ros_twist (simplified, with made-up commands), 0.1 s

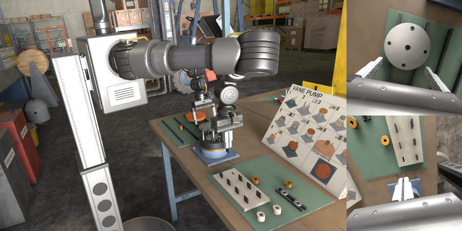R 362 -359 117, 1 0 -100, -99 10 -1, 3. L 525 44 41, -2 -24 -97, -100 10 0, 110. Base. Camera -148 -1005 575, 39 85 -37, 89 -45 -11

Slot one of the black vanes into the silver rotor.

right_twist: {linear: {x: 0.057, y: 0.210, z: 0.083}, angular: {x: 0.00, y: 0.00, z: 0.00}}
right_gripper: {position: 0.000}
left_twist: {linear: {x: 0.000, y: 0.000, z: 0.000}, angular: {x: 0.00, y: 0.00, z: 0.00}}
left_gripper: {position: 0.110}
cmd_vel: {linear: {x: 0.000, y: 0.000}, angular: {z: 0.00}}
